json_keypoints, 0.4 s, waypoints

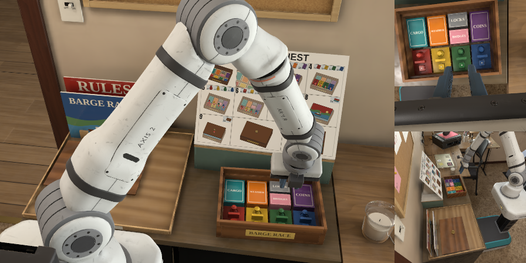R 403 -392 196, 35 2 -94, 5 -100 0, 25. Base. Camera -395 -282 1007, 76 12 -64, 15 -99 0
{"arm": {"points": [360.7, -393.9, 308.6, 402.0, -369.5, 196.3, 404.0, -414.2, 196.3]}, "base": [0.0, 0.0, 0.000]}

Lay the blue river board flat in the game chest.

{"arm": {"points": [444.7, -263.0, 325.1, 465.0, -229.7, 209.5, 482.8, -270.8, 209.4]}, "base": [0.0, 0.1, 0.000]}
